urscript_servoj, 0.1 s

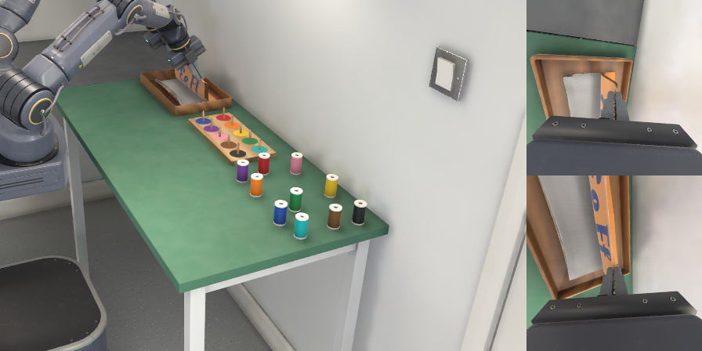R joints -29 68 9 57 -54 51 -30, 648 112 880, 50 0 -87, 87 0 50, 2. L joints 9 39 -1 82 -25 27 -86, 649 311 881, 50 0 -87, 87 0 50, 2. Torso joints 457. Base. Camera -158 -1697 1617, 44 76 -48, 88 -48 6
servoj([-0.5138, 1.1784, 0.1606, 0.9957, -0.9510, 0.8962, -0.5214]) # right
rq_move(251) # right
servoj([0.1490, 0.6843, -0.0257, 1.4278, -0.4351, 0.4789, -1.5014]) # left
rq_move(251) # left
set_torso([0.457])
set_base([0.000, 0.000, 0.0000])

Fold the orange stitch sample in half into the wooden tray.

servoj([-0.5308, 1.1584, 0.1332, 1.0965, -0.9768, 0.8441, -0.4402]) # right
servoj([0.1495, 0.6650, -0.0507, 1.5186, -0.4500, 0.4046, -1.4829]) # left
set_torso([0.456])
set_base([0.000, 0.000, -0.0001])
